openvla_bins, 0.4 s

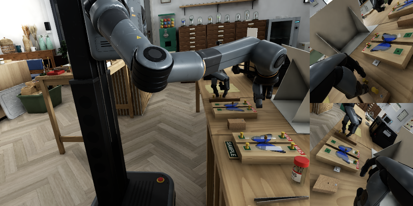R 379 8 747, 9 93 34, 46 -35 82, 16, tips 17 24 108, 26 69 109, 6 43 74, -13 40 66. L 344 -47 1061, 14 95 29, -84 -4 55, 8, tips 17 -29 124, 25 -63 125, 6 -44 75, -13 -40 66. Base. Camera 395, -8 -93 -35

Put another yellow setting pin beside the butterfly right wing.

128 128 128 128 128 128 44 128 128 128 128 128 128 128 128 128 128 128 128 128 128 128 128 128 128 2 128 124 128 127 132 129 128 128 128 128 128 128 128 128 128
